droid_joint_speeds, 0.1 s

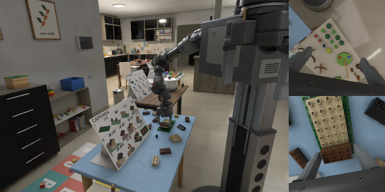R joints 46 59 -106 112 -42 -39 78, 260 -370 50, 0 0 -100, -77 63 -1, 74. L joints -19 136 21 121 -60 33 146, 410 419 537, 0 0 -100, 0 100 0, 110. Torso joints 888. Base. Camera 690 667 619, -25 -92 -30, -96 27 -3

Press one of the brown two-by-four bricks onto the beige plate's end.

[0.02, 0.01, 0.00, 0.05, -0.04, -0.02, 0.04, 0.30, 0.01, -0.01, -0.01, 0.01, -0.01, 0.00, -0.01, 0.00, 0.001, 0.000, 0.000, 0.00]
